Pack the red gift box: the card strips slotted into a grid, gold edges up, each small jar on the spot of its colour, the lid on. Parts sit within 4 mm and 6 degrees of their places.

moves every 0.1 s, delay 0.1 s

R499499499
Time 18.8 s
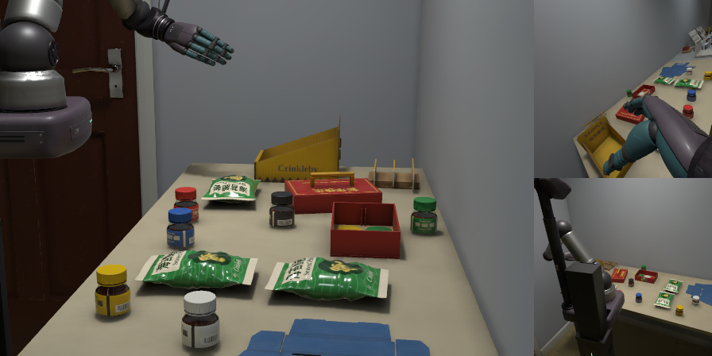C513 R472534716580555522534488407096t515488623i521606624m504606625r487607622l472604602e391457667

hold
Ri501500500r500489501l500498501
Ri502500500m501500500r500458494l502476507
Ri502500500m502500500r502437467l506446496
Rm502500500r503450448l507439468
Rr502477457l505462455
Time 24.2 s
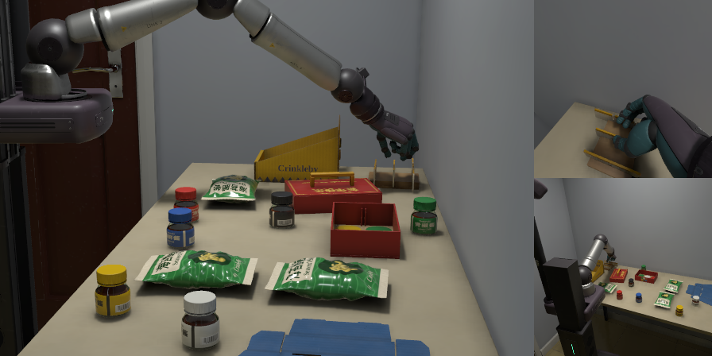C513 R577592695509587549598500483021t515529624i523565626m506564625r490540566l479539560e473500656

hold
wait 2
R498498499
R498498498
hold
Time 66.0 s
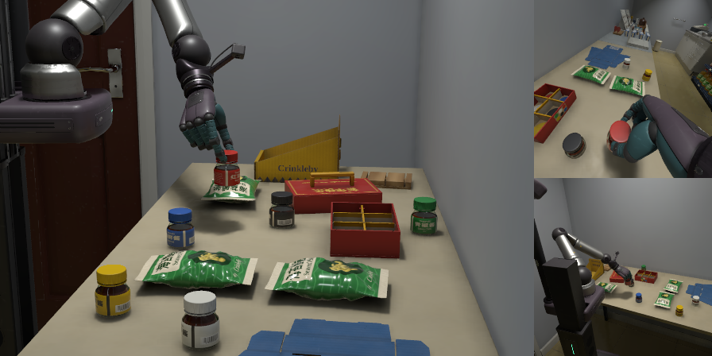C513 R483574608542590492481500402024t515518624i514569625m506544563r490541557l479541552e435477705

R560496466500477498500e520460393
R560496466500477498500
R561498467500476499500r500502499
R562498466500476499500
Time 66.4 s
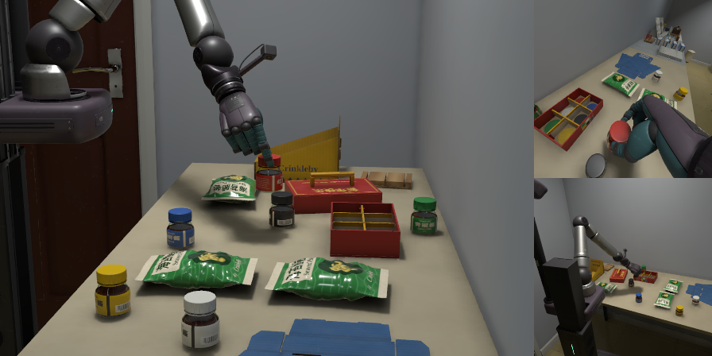C513 R506574595543590505511501401024t515518624i514569625m506545562r490542556l478542551e445460660

R563498466500476499500
R563498466501476499500
R563499466501476499500
R562500466501477498500
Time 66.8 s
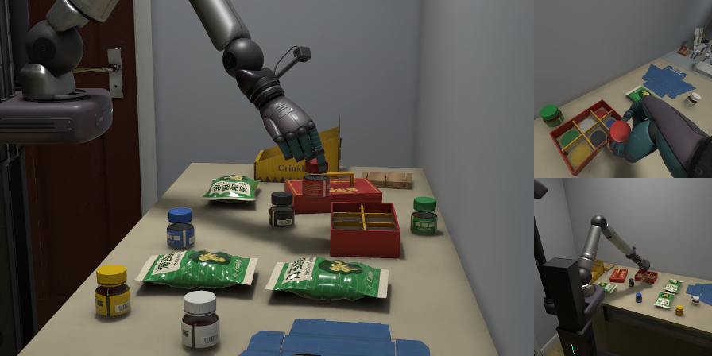C513 R525574585540590516536500407024t515518624i514569625m506545562r490543556l478542551e447461638

R555502470501479498500
R546504475501483498500
R533505482501488499500
R521507490501492499500
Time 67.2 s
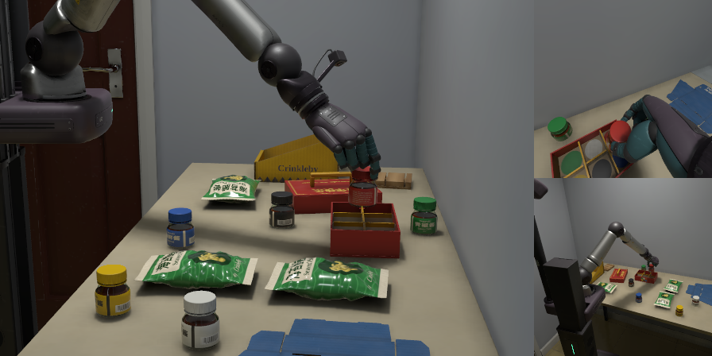C513 R546575573535590526560500420024t515518624i514569625m506545562r490543556l478542551e447475608

R511506497
hold
hold
hold
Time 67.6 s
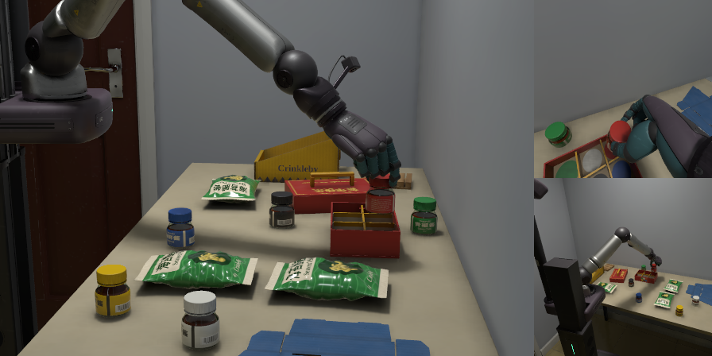C513 R550577571534590529564501423024t515518624i514569625m506545562r490543556l478542551e447479604

hold
hold
hold
R499498503
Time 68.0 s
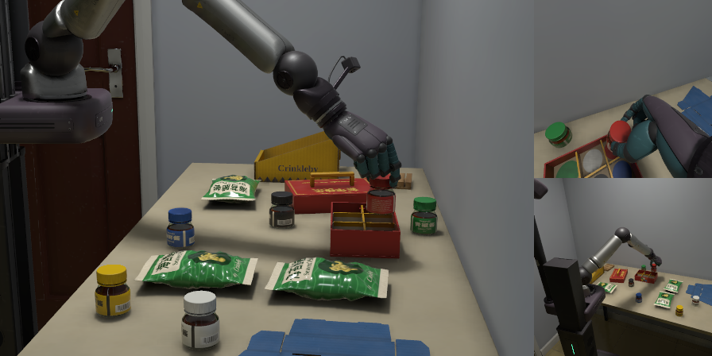C513 R550577572534589529564501423024t515518624i514569625m506545562r490543556l478542551e447479604

hold
hold
hold
hold
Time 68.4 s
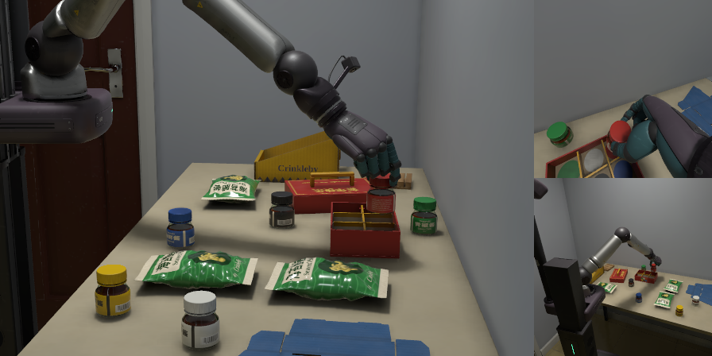C513 R550577572534589529564501423024t515518624i514569625m506545562r490543556l478542551e447479604

R500500501
R501503502
R501511502
R500518501
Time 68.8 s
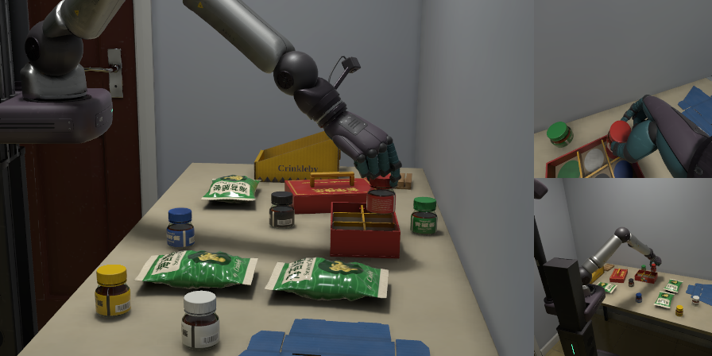C513 R551577572534589529564501423024t515518624i514569625m506545562r490543556l478542551e448479604

R499525500
R499529500
R499528501
R499526501
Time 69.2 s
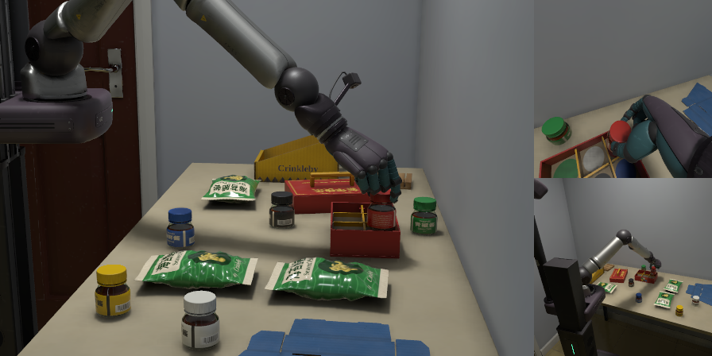C513 R551585572534589529564501423024t515518624i514569625m506545562r490543556l478542551e450484602

R499519501
R499513500
R499508500
R499504500
